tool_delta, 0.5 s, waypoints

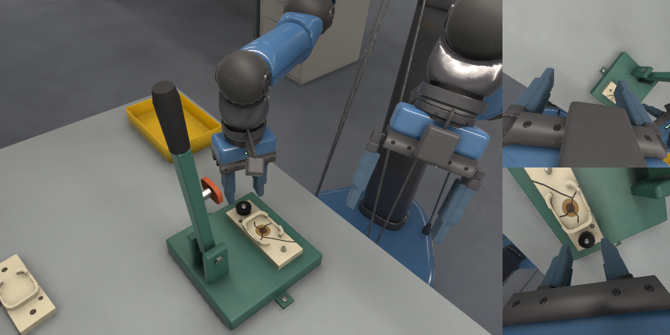R -10 491 494, 0 100 0, -93 0 -37, 44. L 176 350 316, -28 90 -34, -91 -15 38, 94. Base. Camera 590, 0 66 75, 100 -1 0

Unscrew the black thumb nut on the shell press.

R498502535501500511500 L500500500
